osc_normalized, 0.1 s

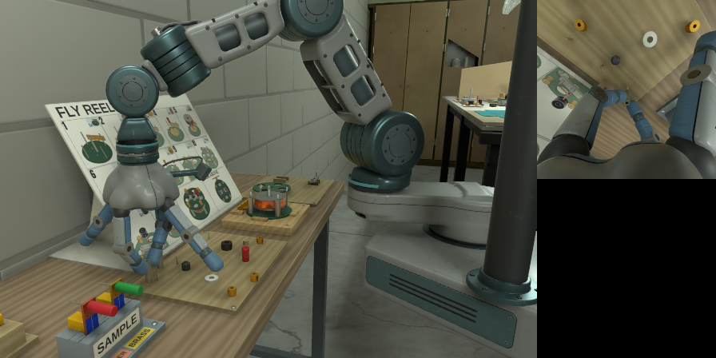R 337 494 38, 0 0 -100, -48 88 0, 7, tips 0 -13 158, 124 0 139, 0 14 158, -124 0 138. Base. Camera -233 713 317, 75 -62 -25, -64 -77 -1

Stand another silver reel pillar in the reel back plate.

[0.000, 0.000, 0.000, 0.000, 0.000, 0.000, 1.00, 0.000, 0.023, -0.010, -0.013, 0.000, 0.005, 0.000, -0.027, -0.016, 0.013, 0.000, 0.012, 0.000, 0.000, 0.000]
